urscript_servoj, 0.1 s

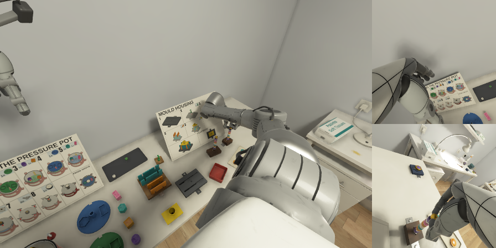R joints 9 66 -23 66 47 -100 141, 347 -806 123, -4 -3 -100, -87 -50 4, 2, tips 18 38 121, 19 63 123, 7 48 68, -11 46 60. L joints 109 33 -66 85 -105 94 -106, 596 -83 604, 0 0 -100, -100 0 0, 104, tips 9 10 133, 25 -112 135, 6 -113 135, -11 -113 131. Torso joints 897. Base. Camera 109 -70 803, 46 -59 -66, -78 -62 0
servoj([0.1610, 1.1476, -0.3948, 1.1524, 0.8181, -1.7439, 2.4686]) # right
rq_move(250) # right
set_thumb([0.018, 0.038, 0.121]) # right
set_index([0.019, 0.063, 0.123]) # right
set_middle([0.007, 0.048, 0.068]) # right
set_ring([-0.011, 0.046, 0.060]) # right
servoj([1.8991, 0.5742, -1.1446, 1.4790, -1.8316, 1.6392, -1.8565]) # left
rq_move(0) # left
set_thumb([0.009, 0.010, 0.133]) # left
set_index([0.025, -0.112, 0.135]) # left
set_middle([0.006, -0.113, 0.135]) # left
set_ring([-0.011, -0.113, 0.131]) # left
set_torso([0.897])
set_base([0.000, 0.000, 0.0000])

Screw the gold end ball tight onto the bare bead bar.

servoj([0.2403, 1.1081, -0.3912, 1.0285, 0.8397, -1.8118, 2.5231]) # right
rq_move(255) # right
set_thumb([0.018, 0.040, 0.120]) # right
set_index([0.019, 0.061, 0.122]) # right
servoj([1.9001, 0.5751, -1.1435, 1.4829, -1.8301, 1.6411, -1.8536]) # left
set_base([0.000, 0.000, 0.0003])
